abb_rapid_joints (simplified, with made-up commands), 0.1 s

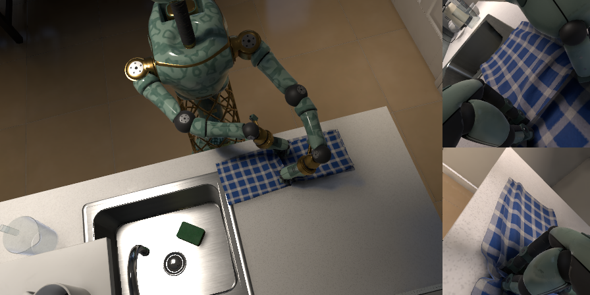R joints 75 -23 85 51 74 46 -172, 358 218 923, 0 -1 -100, 34 94 -1, 0, tips 10 32 105, 18 41 105, 1 42 106. L joints 69 33 120 38 -78 -85 -90, 465 218 923, 0 1 -100, -4 100 1, 0, tips 14 -32 105, 18 -43 106, 4 -40 105. Torso joints 749. Camera 874 36 2182, -42 -1 -91, 21 97 -11
T_ROB_R: MoveAbsJ [75.4,-23.4,84.8,51.1,74.2,45.9,-172.2], v10, fine, tool0;
T_ROB_R: g_MoveTo 0.0;
T_ROB_R: Set_thumb [10.3,31.6,104.6];
T_ROB_R: Set_index [18.1,40.9,105.1];
T_ROB_R: Set_middle [1.1,42.5,105.6];
T_ROB_L: MoveAbsJ [68.8,33.0,119.6,37.6,-78.1,-85.4,-89.8], v10, fine, tool0;
T_ROB_L: g_MoveTo 0.0;
T_ROB_L: Set_thumb [14.4,-32.0,105.3];
T_ROB_L: Set_index [17.6,-43.5,105.9];
T_ROB_L: Set_middle [4.4,-40.3,104.9];
Set_torso [748.6];

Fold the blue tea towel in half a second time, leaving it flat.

T_ROB_R: MoveAbsJ [74.9,-23.5,84.7,50.4,74.4,45.7,-172.8], v30, fine, tool0;
T_ROB_R: Set_thumb [17.4,65.7,86.1];
T_ROB_R: Set_index [14.6,18.5,92.2];
T_ROB_R: Set_middle [4.7,30.7,99.2];
T_ROB_L: MoveAbsJ [68.8,32.3,119.5,36.0,-78.2,-85.3,-90.8], v80, fine, tool0;
T_ROB_L: g_MoveTo 0.5;
T_ROB_L: Set_thumb [17.4,-67.6,85.5];
T_ROB_L: Set_index [15.3,-19.8,92.8];
T_ROB_L: Set_middle [4.4,-29.9,98.6];
